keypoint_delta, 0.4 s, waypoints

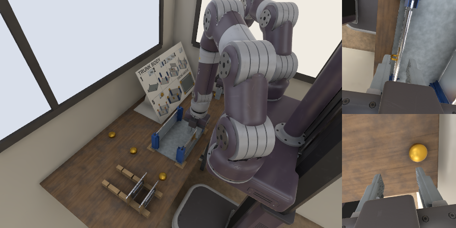R 326 704 896, 0 100 0, 53 0 85, 58. L 137 661 557, 0 100 0, -85 0 53, 30. Base. Camera 756, 3 70 71, 100 -5 0

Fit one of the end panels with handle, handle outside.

R500500500500500499500500499 L464468450 B500500500
